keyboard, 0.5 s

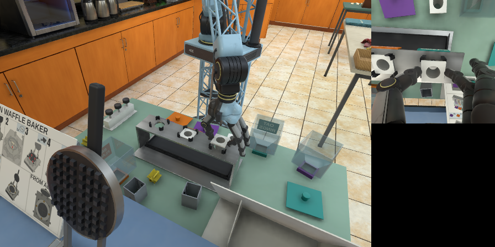R 142 551 628, 1 100 0, 88 -1 -47, 52, tips 0 -39 176, 30 94 176, 0 37 178, -30 94 176. Camera 732, 1 61 79, 100 -2 0

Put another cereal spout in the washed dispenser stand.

> f11 w1 x15
